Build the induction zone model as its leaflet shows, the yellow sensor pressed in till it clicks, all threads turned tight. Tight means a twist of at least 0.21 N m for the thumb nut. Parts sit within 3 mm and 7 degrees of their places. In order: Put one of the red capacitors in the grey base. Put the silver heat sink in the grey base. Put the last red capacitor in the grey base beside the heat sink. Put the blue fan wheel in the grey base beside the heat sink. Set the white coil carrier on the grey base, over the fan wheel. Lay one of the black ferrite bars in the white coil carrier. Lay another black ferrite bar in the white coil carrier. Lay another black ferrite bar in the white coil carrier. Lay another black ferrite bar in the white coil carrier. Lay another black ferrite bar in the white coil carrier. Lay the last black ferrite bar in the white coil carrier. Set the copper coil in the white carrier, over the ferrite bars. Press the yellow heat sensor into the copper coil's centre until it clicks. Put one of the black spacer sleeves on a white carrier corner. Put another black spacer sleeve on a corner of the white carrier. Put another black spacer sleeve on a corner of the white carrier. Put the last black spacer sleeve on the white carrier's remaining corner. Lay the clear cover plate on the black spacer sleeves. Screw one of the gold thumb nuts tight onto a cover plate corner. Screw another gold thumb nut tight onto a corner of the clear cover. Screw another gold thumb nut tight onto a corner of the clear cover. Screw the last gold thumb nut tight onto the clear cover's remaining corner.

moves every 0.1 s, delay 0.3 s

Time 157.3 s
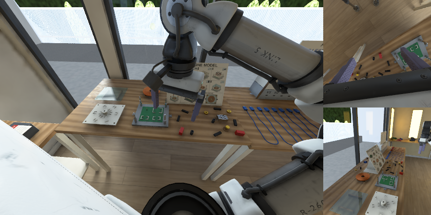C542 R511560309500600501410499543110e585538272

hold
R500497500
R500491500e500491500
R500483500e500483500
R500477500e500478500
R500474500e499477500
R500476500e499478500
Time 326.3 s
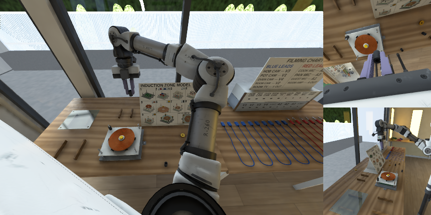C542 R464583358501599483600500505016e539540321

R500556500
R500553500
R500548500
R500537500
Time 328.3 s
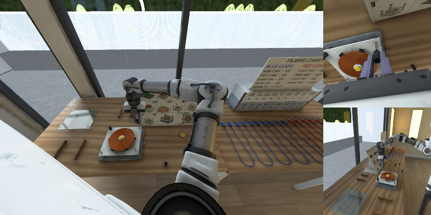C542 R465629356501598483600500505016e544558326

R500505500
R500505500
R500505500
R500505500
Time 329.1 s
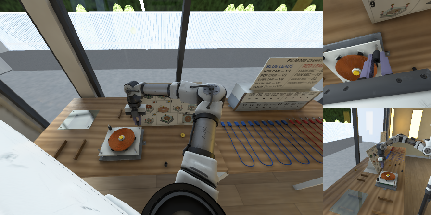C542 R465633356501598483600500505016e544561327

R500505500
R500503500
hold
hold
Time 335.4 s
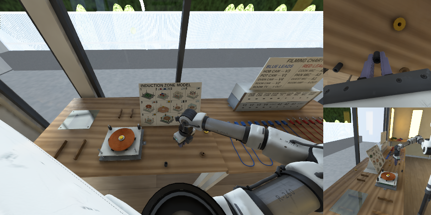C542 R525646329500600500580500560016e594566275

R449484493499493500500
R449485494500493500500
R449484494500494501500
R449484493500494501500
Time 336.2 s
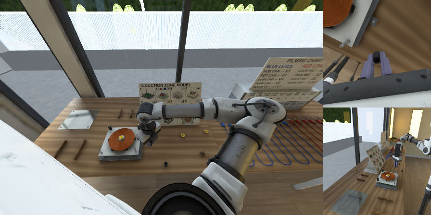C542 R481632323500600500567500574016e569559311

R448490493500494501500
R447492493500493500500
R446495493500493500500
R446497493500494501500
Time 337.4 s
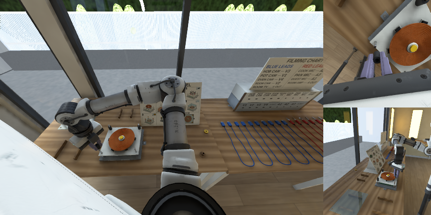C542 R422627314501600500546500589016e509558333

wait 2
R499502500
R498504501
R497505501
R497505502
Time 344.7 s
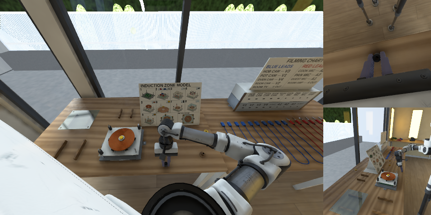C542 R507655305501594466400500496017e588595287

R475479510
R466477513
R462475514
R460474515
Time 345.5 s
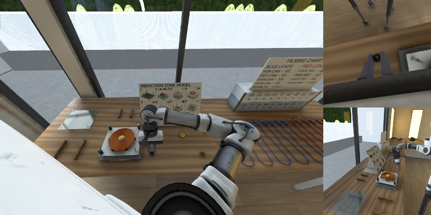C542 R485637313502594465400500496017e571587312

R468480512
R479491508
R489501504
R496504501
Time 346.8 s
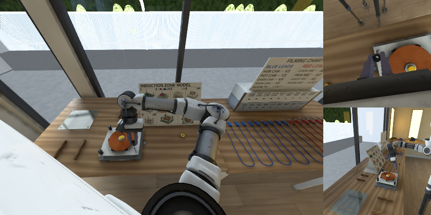C542 R466628319501594466400500496017e553582325

R500504496
R500505496
R501505498
R501504500
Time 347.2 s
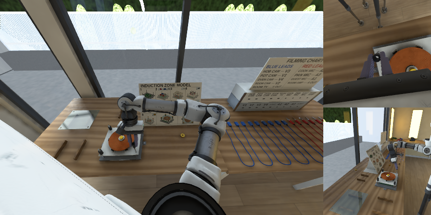C542 R466629318501594466400500496017e554583324

R500504500
R500505500
R500505500
R500505500
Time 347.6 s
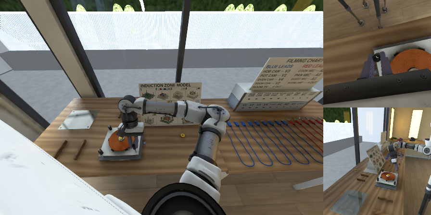C542 R466631317501594466400500496017e554584324

R500506500
R500506500
R500506500
R500500500
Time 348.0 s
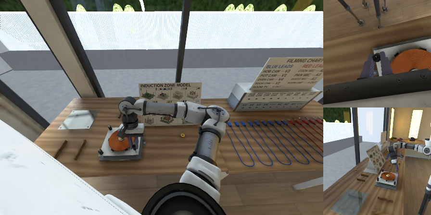C542 R466633317501594466400500496017e554585324

hold
hold
hold
hold
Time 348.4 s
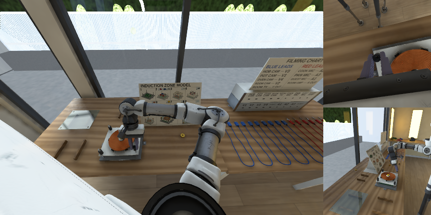C542 R466634317501594466400500496017e554585324

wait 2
R500500501
R500501502
hold
R500501501
R499501500
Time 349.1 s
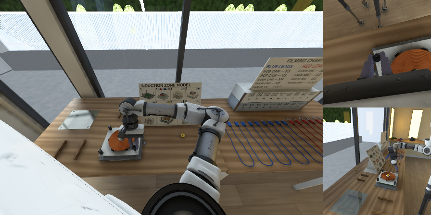C542 R466634317501594466400500496017e554585324

hold
R500501499
R501501499
hold
R501501500
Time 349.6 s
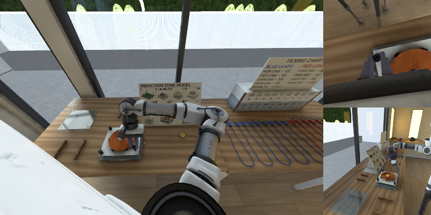C542 R466634317502594466400500496017e554585324

R501502501
R500503501
R500503500
R500502500
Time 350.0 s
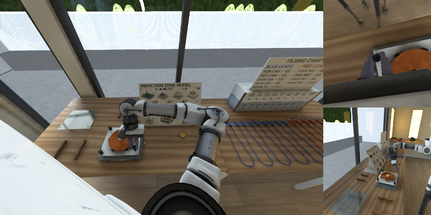C542 R466635317501594466400500496017e554586324

hold
hold
hold
hold
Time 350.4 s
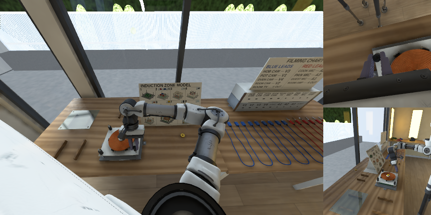C542 R466636317501594466400500496017e554586324

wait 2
R500506500
R500512500
R500514500
R500513500
R500509500
R500505500500500500510
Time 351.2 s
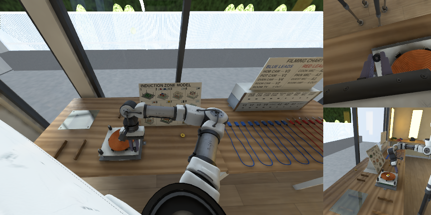C542 R466640317502594466400500496017e554588324

R500502500
hold
hold
hold
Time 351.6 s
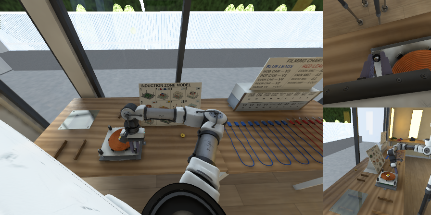C542 R466642317502594466400500496017e554589324

hold
R500499500
R500492500
R499484500501501500540
R491477504504504499540
R481475508508508498540
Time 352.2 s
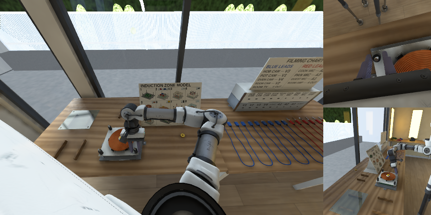C542 R466641317502594466400500496027e554589324

R466483515515513497540
R454495520520519497540
R448501522522521499540
R448501523523522501540
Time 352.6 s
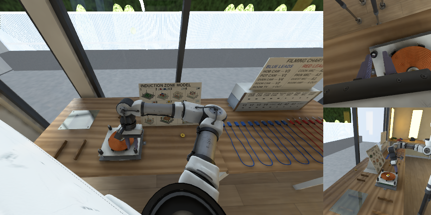C542 R461633320501597474400502505041e547580328

R448500523524522502528
R448500523524522504500e447486509
R447499523523522506500
R448499523523521508500
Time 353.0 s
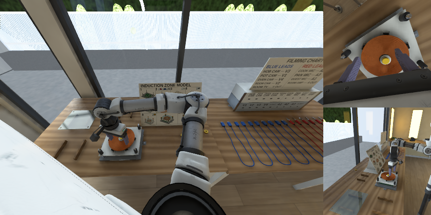C542 R439632329499600506406497535099e526570334

R448498523523520510500
R448497522523520512500
R451497520522518512500
R456498518520515512500
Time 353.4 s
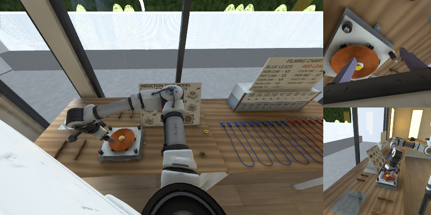C542 R414632339497590543426469560105e502567335

R467498515515511510500
R478499510510507507500
R489500506506503504500
hold
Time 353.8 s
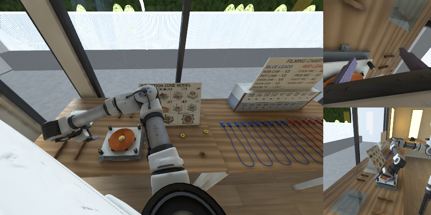C542 R395631346496575566447442562105e482567331

hold
R501500500500500500500
B500501500
B497506500
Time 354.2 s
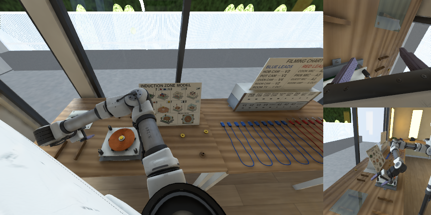C542 R392631348495571570451437561105e479568330

B492515499
B487524498
B484529498
B484528498
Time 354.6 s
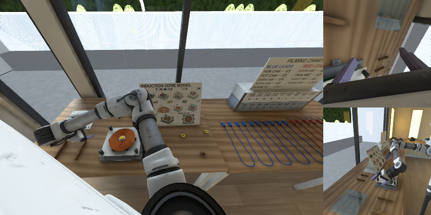C542 R392630348495571570452437561105e479568330

B487523499
B492514499
hold
hold
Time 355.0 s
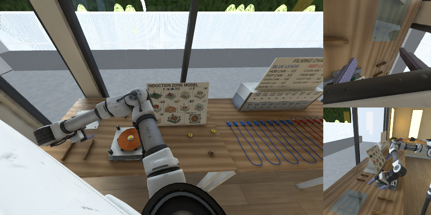C542 R393631348495571570451437561105e480568330

hold
hold
hold
hold
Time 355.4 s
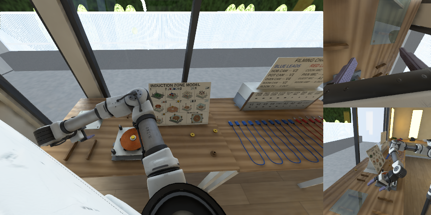C542 R392630348495571570451437561105e479568330

hold
R494501502503502502500
R486501506506504505500
R475502509510506508500
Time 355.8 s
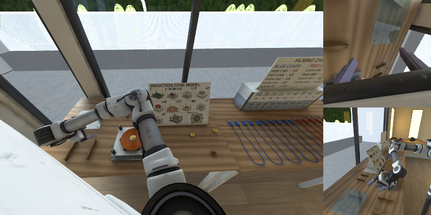C542 R392630348495571570451437561105e479568330

R467503513513508511500
R460504515516510514500
R456503516518510517500
R458503515518508517500
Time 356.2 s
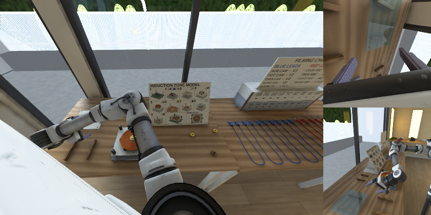C542 R383631352495561579464425555105e470572326

R463503513516506515500e461513473
R472501510512504512500e469507477
R481498506509502509500
R491500503
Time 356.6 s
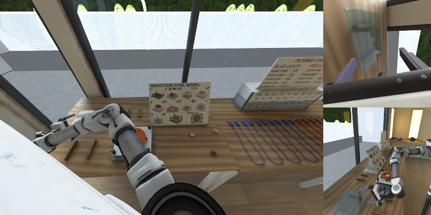C542 R366634358495539592490408538105e453580316

hold
R499500500500500500500
hold
hold
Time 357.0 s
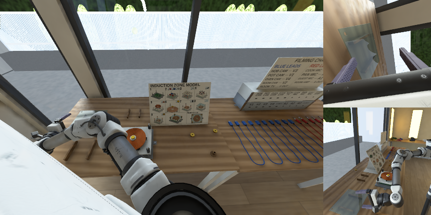C542 R361633359494531595498405531105e448581312

R500505501
R500511501
R500516503500501500500
R500517506
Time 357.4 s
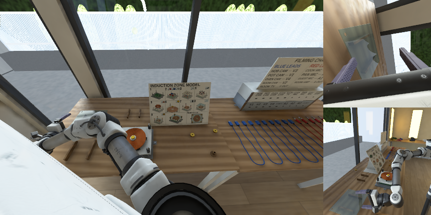C542 R361635360494531595498405531105e447582311

R499515510
R499509514
R499505514
R500504511500500500460
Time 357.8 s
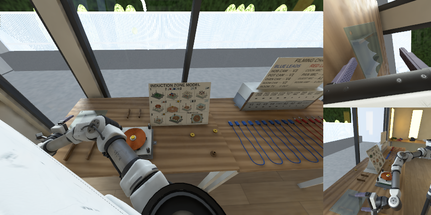C542 R360641362495531595498405531105e446587310

R499503506500500500460
R500500502500500500460
R500500500500500500460
R500499501500500501460
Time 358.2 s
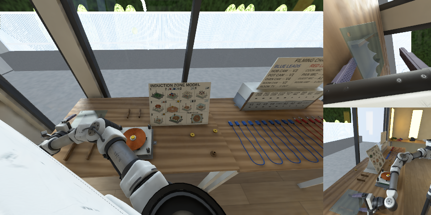C542 R360643367495531595498405531102e446589309

R500500500500500500460
R500499500500500500460
R500500500500500500460
R500500500500500500470
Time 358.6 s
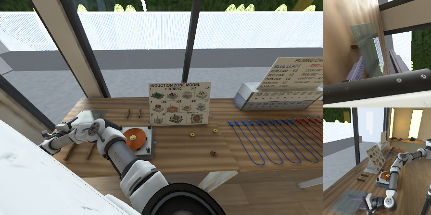C542 R360643367495531595498405531045e446589309

hold
hold
hold
hold
